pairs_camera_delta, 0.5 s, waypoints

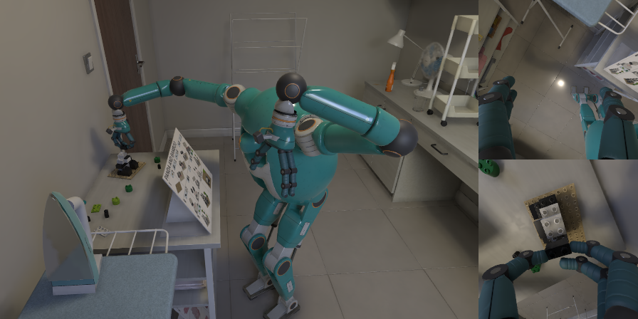R -561 -58 1630, 2 87 49, -88 -22 42, 19, tips 0 -20 130, 12 22 132, -12 9 127. L 80 47 861, -18 91 38, -55 -41 73, 126, tips 0 75 145, 12 -74 147, -12 -74 147. Base. Camera 1618, -1 -87 -49

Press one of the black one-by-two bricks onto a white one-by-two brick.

R: position x=+0 y=+14 z=+8 rotation rx=+0.6 ry=+0.7 rz=+0.9 grip=-15 thumb thumb_x=+0 thumb_y=+10 thumb_z=-5 index index_x=+0 index_y=-16 index_z=-7 middle middle_x=+0 middle_y=+0 middle_z=+0 | base forward=+0 left=+0 turn_left=+0.0
